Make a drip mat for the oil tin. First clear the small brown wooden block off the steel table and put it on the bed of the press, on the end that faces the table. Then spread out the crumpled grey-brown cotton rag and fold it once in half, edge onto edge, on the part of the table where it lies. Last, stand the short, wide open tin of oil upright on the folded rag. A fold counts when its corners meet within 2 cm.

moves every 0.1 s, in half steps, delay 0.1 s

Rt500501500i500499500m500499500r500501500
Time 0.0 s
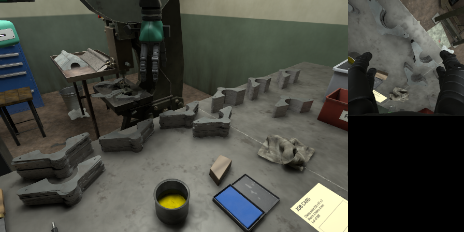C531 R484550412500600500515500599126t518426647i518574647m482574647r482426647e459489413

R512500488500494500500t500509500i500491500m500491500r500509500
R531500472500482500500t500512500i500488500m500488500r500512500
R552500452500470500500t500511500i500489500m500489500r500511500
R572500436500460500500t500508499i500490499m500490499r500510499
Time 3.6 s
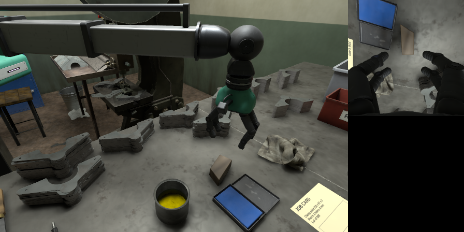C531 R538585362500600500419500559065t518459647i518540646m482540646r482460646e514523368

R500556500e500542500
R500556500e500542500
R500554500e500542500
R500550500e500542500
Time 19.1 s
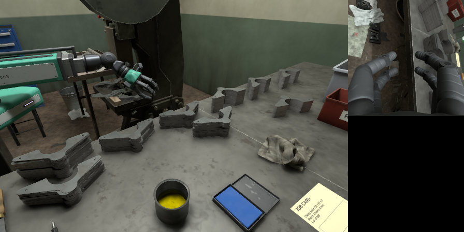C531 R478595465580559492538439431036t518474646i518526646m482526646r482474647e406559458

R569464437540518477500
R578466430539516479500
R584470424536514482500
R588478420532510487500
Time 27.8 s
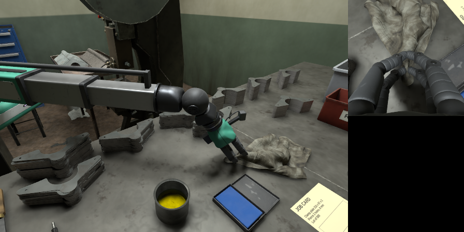C531 R551607371561579504508500400000t518498647i518507649m482510647r482494647e489559375

hold
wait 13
R494494506500500496500
R490490513502500492500
R485492521
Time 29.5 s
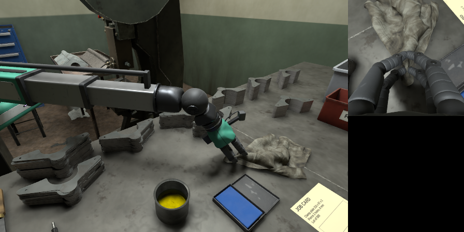C531 R550607372563578505508500400000t518498647i518507649m482510647r482494647e487559376

R483500525500500500500
R486506522500500504500
R493508515498500508500
R499506506499500506500
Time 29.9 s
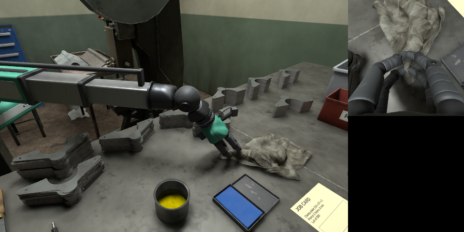C531 R547607377562578505508500400000t518498647i518507649m482510647r482494647e485559380

R499502502
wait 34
Ri500459471
Rt500521486i500466477m500468480r500531479
Rt500502495i500488490m500488492r500510492
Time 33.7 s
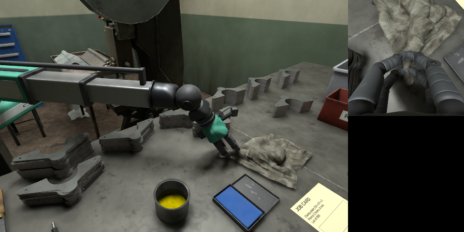C531 R547607377560580505508500400000t518498647i518507649m482510647r482494647e485558380

Rt500484499i500510497m500508498r500489498
Ri500517499m500514500r500483500
Rt500484501m500516501r500481501
Rm500510501r500489501
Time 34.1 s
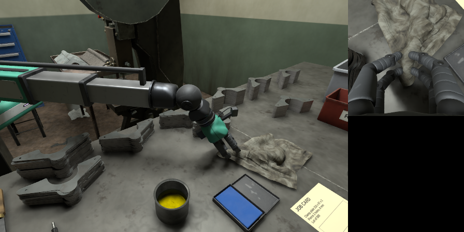C531 R547607377560580505508500400021t518482646i518519646m482520646r482480646e485558380

Rm500503500r500497500
hold
hold
R497488501502500489500t500498500i500502500m500501500r500499500
R497472501502500478500
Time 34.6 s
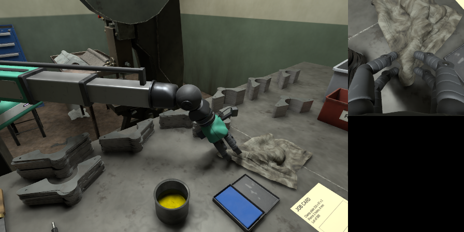C531 R547607377561579505508500400030t518477646i518523647m482524646r482476646e484558380

R501454503502500466500
R514444508502498462500
R545456518503496472500
R578476529502494485500
